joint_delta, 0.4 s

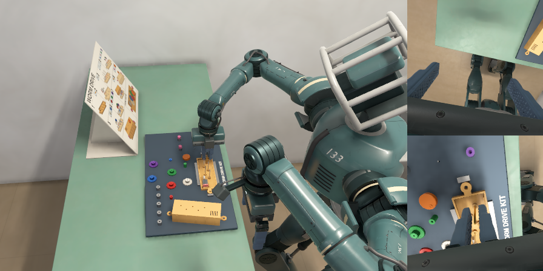R joints 81 67 -91 117 -98 83 -39, 392 -288 52, 0 0 -100, -100 -1 0, 13. L joints 131 51 -97 112 -57 103 -117, 359 208 327, 0 0 -100, 0 -100 0, 110. Torso joints 346. Base. Camera 544 720 1047, -10 -74 -66, -99 11 2

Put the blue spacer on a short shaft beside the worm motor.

R548499543496557567491503 L500500500499500500500500 B500500500
